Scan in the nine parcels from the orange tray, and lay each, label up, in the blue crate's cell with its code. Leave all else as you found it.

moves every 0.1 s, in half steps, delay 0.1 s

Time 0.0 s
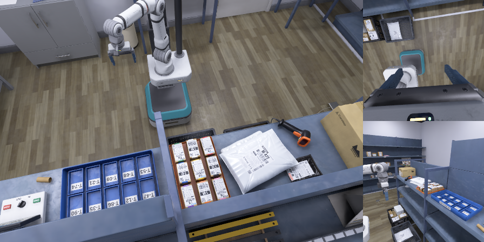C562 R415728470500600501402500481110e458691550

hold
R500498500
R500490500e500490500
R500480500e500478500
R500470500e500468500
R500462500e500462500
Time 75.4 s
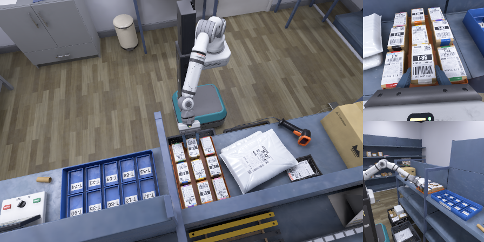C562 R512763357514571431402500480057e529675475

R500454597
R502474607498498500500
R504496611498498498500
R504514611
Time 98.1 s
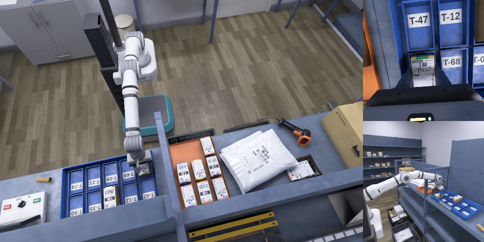C562 R450768326504599483403500478057e436695427

hold
R500504500500500498511
hold
hold
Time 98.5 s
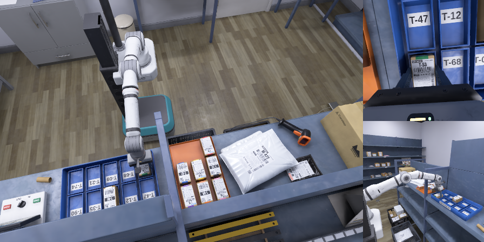C562 R450768326504598483403500478059e436695427

hold
R500486502
R499466504
R497442517498500500500
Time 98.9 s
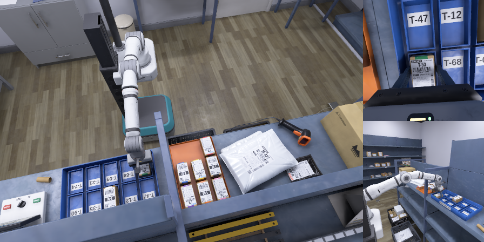C562 R450768326504598483403501478068e435695428

R494424536496500501500
R490428560496498499500
R488448587495498497500
R490472601493498497500
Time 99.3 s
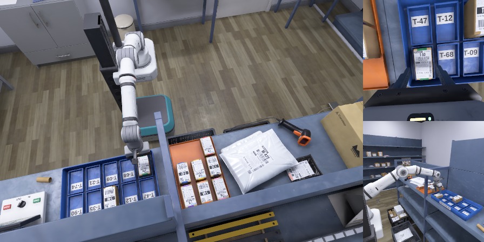C562 R449754333505598481403500477068e434679436

R497484602494498499500
R504492597494500499500
R513498591493500497500
R528500585493498497500
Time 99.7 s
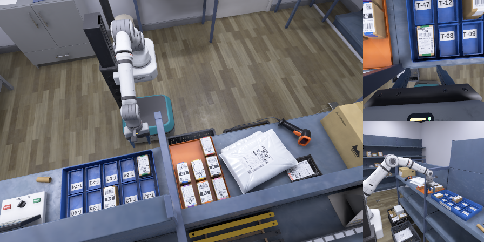C562 R448750354507597475403501476068e432656454

R545502578494498499500
R562506567494500499500
R574506555494500499500
R584506543493500497500
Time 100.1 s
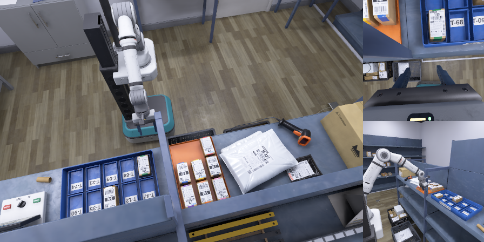C562 R457750371508595470403500476068e435647467

R593506533493502497500
R597506524494502499500
R600502514494500499500
R598502502493500497500
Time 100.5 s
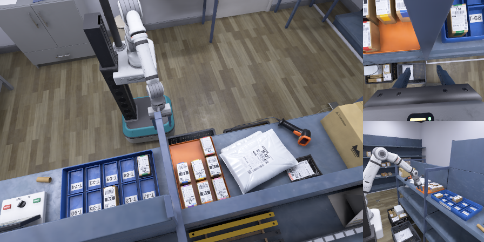C562 R476751378509593465403500477068e442645472

R596504490491500497500
R594506478491500497500
R594506468491498497500
R595506460491498497500
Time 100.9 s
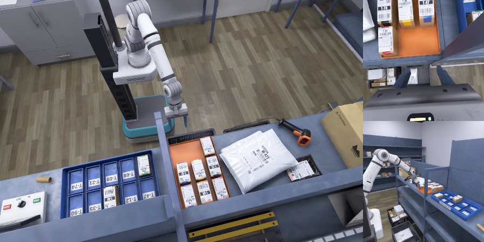C562 R496752377510591459403500477068e452649470

R598506455491498497500
R599508451493498497500
R595508452493498497500
R582508456493500497500
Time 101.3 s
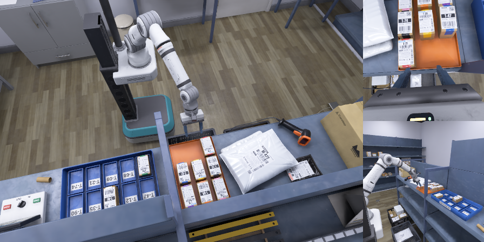C562 R517754367511588455403500475068e463660463

R563508465493500497500
R541506477
R518502489
hold
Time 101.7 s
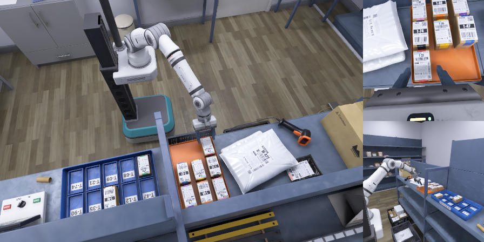C562 R531756360513586451403500475068e471670457

hold
hold
R501514494
R502530488
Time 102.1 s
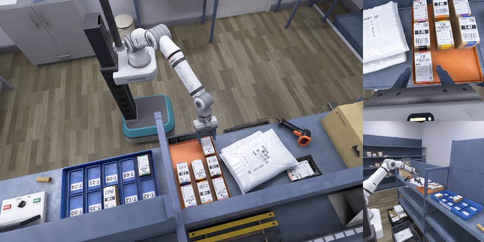C562 R532756359513586451403500475068e472670457

R503544483
R503546483500500502500
R502538486
R502526489
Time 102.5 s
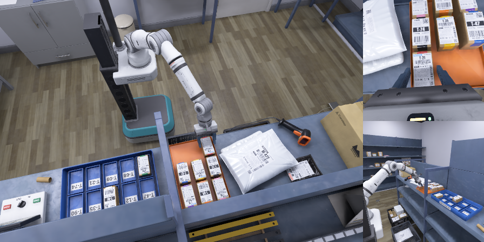C562 R532764356512587451403500475068e473676453

R501516496
R502506498
hold
hold
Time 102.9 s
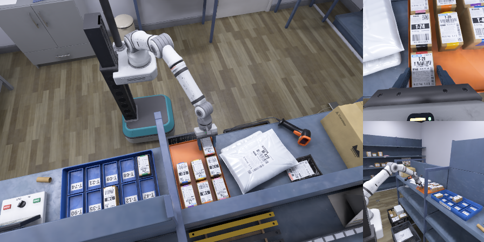C562 R533768355512587451403500475068e474679452

R500500500500500500497
hold
hold
hold
R498500500500500500497
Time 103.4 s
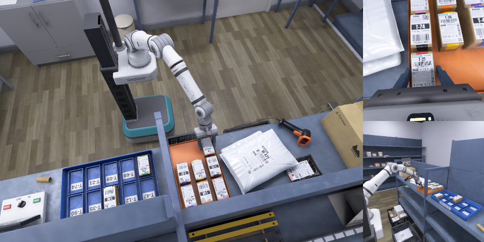C562 R533768355512587451403500475065e474679452

hold
R500498500500500500497
hold
R500500500500500500497
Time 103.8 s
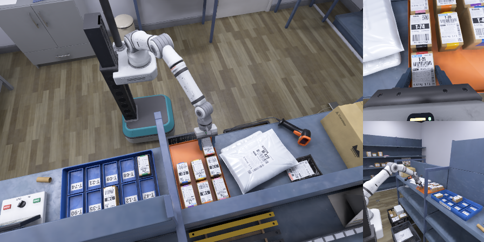C562 R533768355512587451403500475059e474679452

hold
R500500500500500500497
hold
R500500500500500500497
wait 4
R498502500
hold
hold
R498480500
R495460505
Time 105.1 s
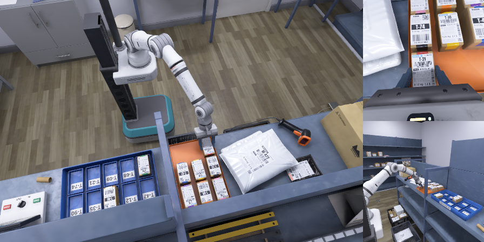C562 R533768355512587451403500475057e474679452

R482446515
R466448530
R449456545
R434464555
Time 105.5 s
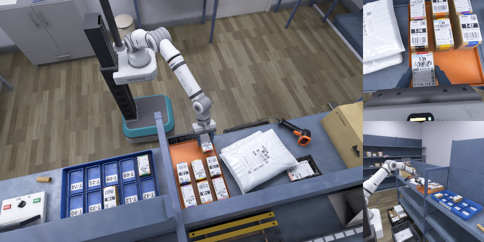C562 R529759358512587451403500475057e471671456

R423474563
R415482565
R411488563502502500500
R409490562
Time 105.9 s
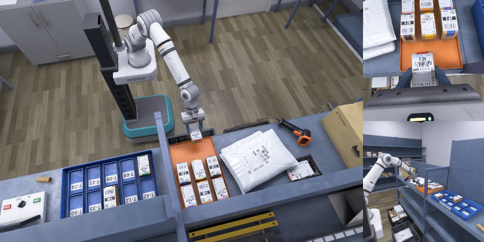C562 R514753371513586451403500475057e460655466

R410494555
R412496547
R417498536
R417498528
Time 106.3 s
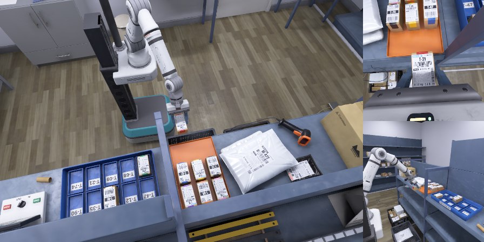C562 R495751383513587452403500476057e449645476

R416498518
R414498508
R412498496
R410500484
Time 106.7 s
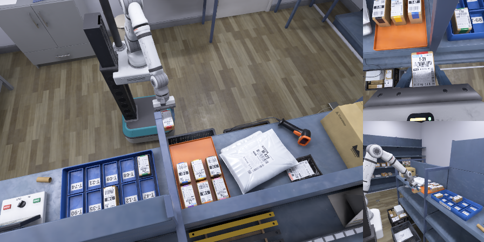C562 R477751387513587452403501476057e440640481

R412500472
R415500461500502502500
R419500453
R422500446
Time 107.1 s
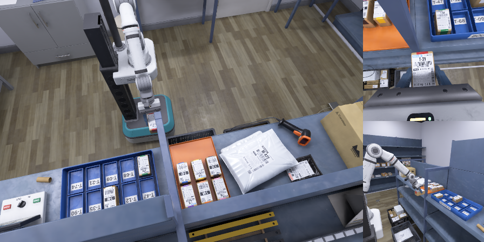C562 R458751382512587452403501476057e433640480

R421500436
R420500430
R421498424
R422498422
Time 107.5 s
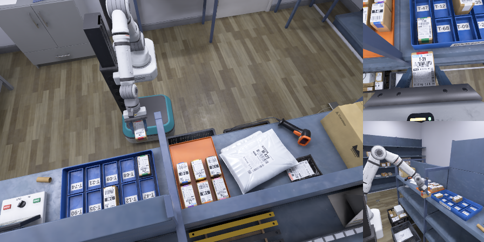C562 R441751369512587452403500476057e428644471

R422498422
R422500422
R423498424
R423498424498502500500
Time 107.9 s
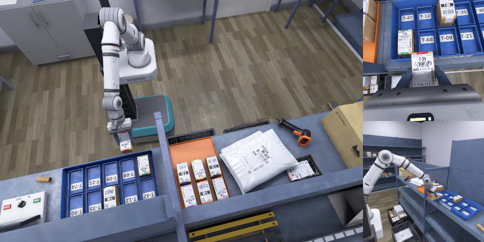C562 R425751352512587452403500476057e421651460

R423498424
R422500422
R422500422
R422500422
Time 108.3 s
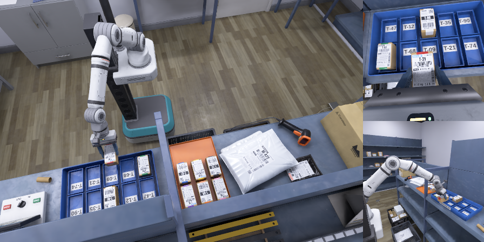C562 R408751335512587452403500477057e413662448

R423498424
R425498425
R437500437
R456500455
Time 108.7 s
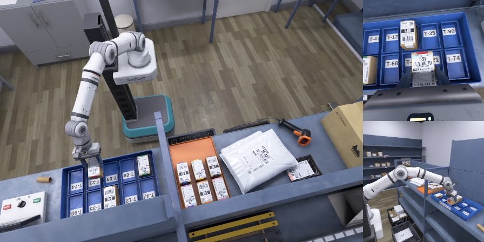C562 R391752319512587452403501477057e404680436

R476498478
hold
hold
R502498500
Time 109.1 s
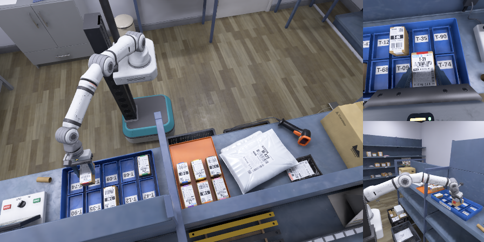C562 R385752313512587452403501477057e401690432

hold
R502502500
R502514500
R502530500
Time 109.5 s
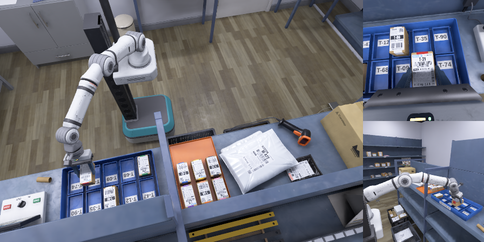C562 R385752313512587451403500477057e401690432

R502544500
R504550499498500502500
R504548499
R502542500
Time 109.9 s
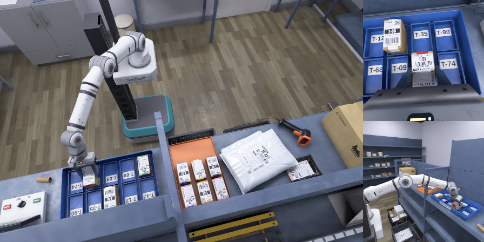C562 R386762313511587451403499477057e401692431

R500528500
R498514500
R500504500
hold
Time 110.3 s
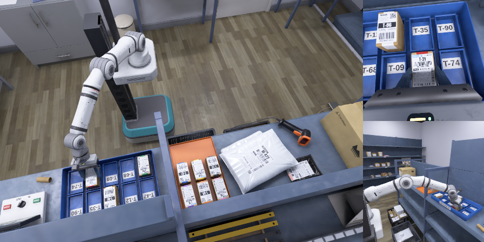C562 R386767313511586451403499477057e401694430

hold
R500502500500500500511
hold
hold
hold
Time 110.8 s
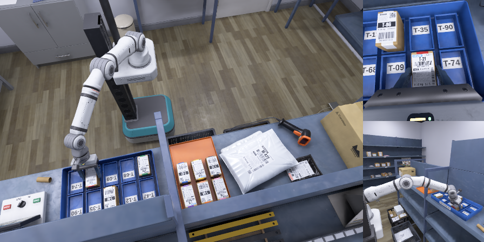C562 R386768313511587451403500477068e401694430

R501486504
R498468511
R502446526
R513430544
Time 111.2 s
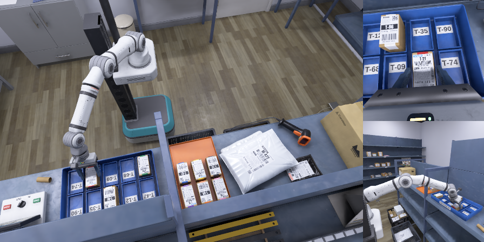C562 R386764314511586451403499477068e401692431

R533430564
R551446577498500500500
R566466582498502502500
R576478581
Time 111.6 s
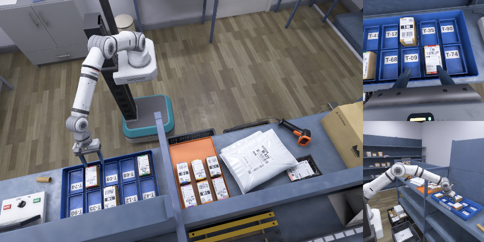C562 R393751328510586450403499478068e405671442

R583486575500500500500
R589492570498500500500
R592496564
R595502559500500502500
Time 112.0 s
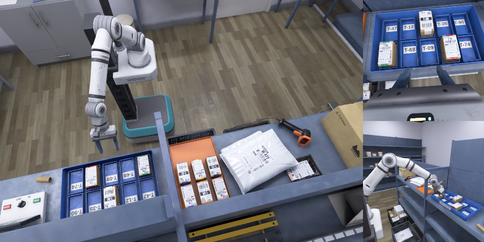C562 R411748344509585448402497479068e415655455

R597504557500502502500
R598506555498502502500
R600504554
R600504552498500502500
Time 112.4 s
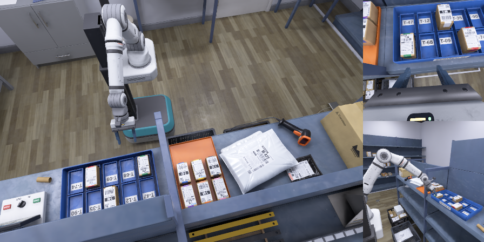C562 R432749356507585447402495480068e424648464

R593506547
R584504543498502500500
R575504536
R572504533498502500500
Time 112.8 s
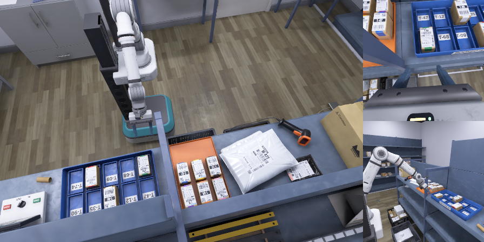C562 R451749366505584446402494480068e432645470

R572504531
R574504530498502500500
R578504530498502500500
R584506529498502500500
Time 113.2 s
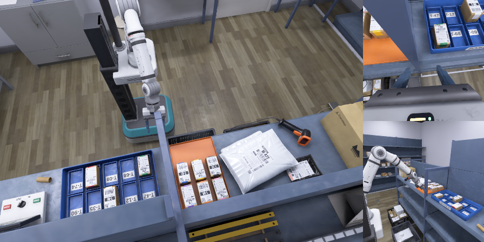C562 R467750372504583444402493482068e439644474

R587506524498502502500
R590506518
R590506505498500500500
R588508492498500500500
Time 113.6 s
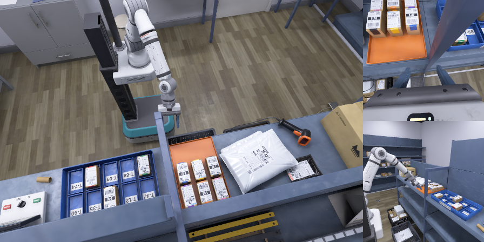C562 R486751377502582443402491483068e447645475

R578508469498502500500
R564506443498502500500
R543504426
R523504417498500498500
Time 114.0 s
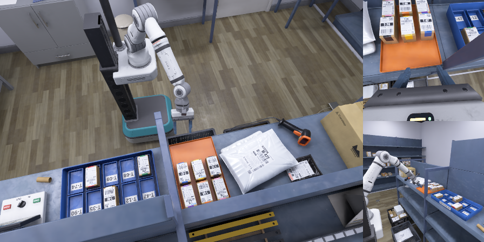C562 R501753368501582442402490484068e457652469

R509502417496500499500
R503502422
R498502427498500500500
R493500434498500500500
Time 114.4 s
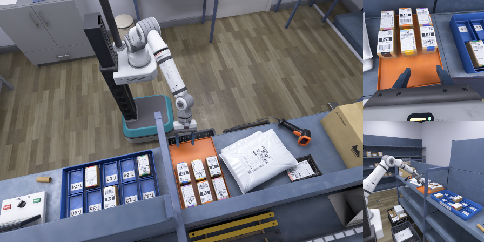C562 R503754351501581441402490484068e460662458

R492500440
R491500445498500500500
R491502447
R489502447498500500500
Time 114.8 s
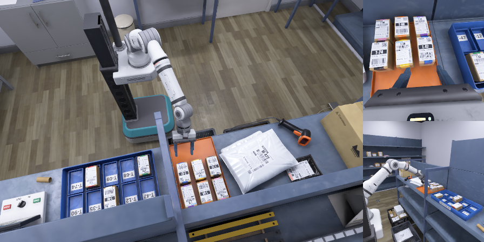C562 R501754338501580440402489484068e461670450

R488502449
R490502451498500500500
R492502463
hold
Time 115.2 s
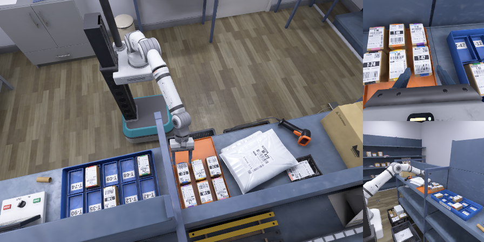C562 R499755328500580440402489485068e460678444

hold
hold
R500500500
R501508496500500498500
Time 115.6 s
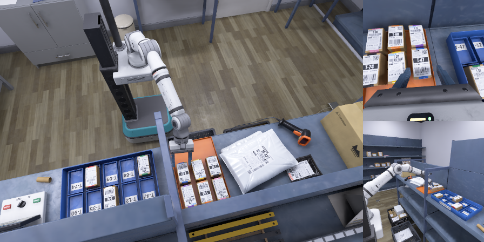C562 R499755327500580440402489485068e460680443

R502522489499498496500
R503538483499496494500
R503546481499494492500
R503544483501494494500
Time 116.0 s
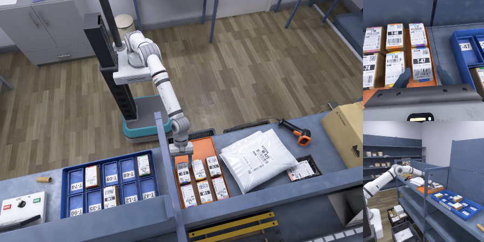C562 R499761324504579439402492483068e460683441

R502534486501496494500
R502524489
R501512496500498498500
hold
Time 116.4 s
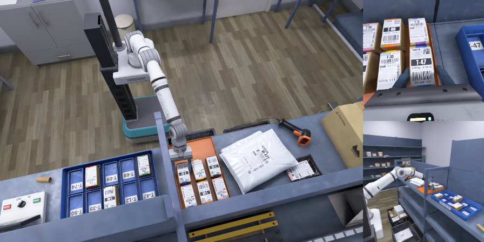C562 R500767321508579440402496480068e459688437

hold
hold
R500500500500500500496
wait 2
R500500500500500500496
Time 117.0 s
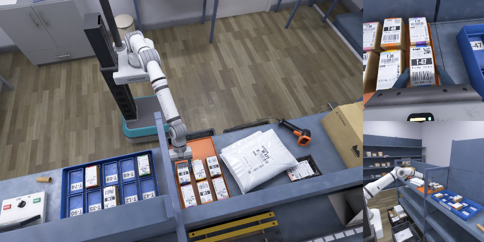C562 R500768322509579440402496480066e459688437

R500500500500500500496
R500500500500500500496
R500498500500500500496
hold
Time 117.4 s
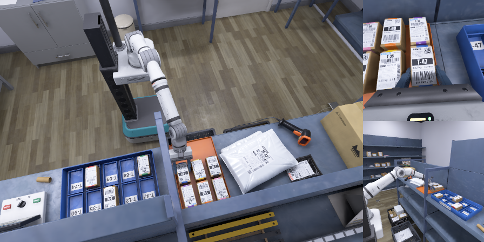C562 R500768322509579440402496480059e459688437

R500500500500500500496
hold
R500500500500500500496
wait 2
R500484500
R500468500
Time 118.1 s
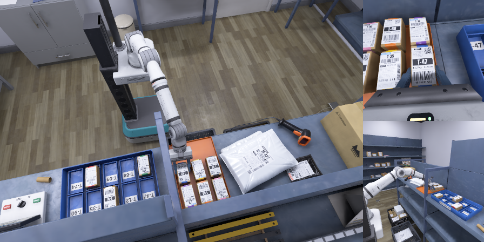C562 R500767322509579440402496480057e459688437

R501458506
R502460514
R503464520
R504468526
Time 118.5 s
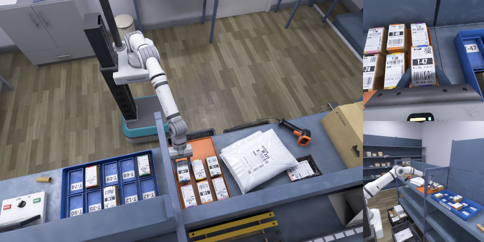C562 R500760323509579440402496480057e459684439

R505472530500502502500
R508472533
R506474537
R507474541
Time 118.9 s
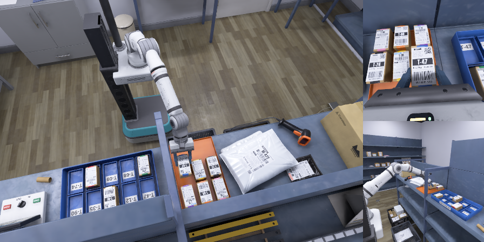C562 R501754329508580440402495480057e459677444

R505476544500500502500
R506478546
R506480546500502502500
R504480548
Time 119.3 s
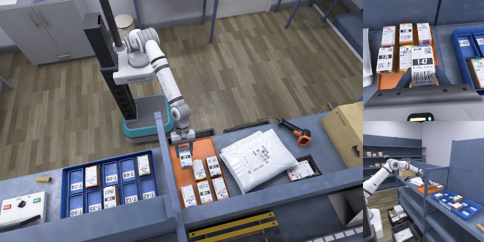C562 R503749338507580440402494480057e459668451

R505480554
R504480558500500502500
R503478564
R502478571500502502500
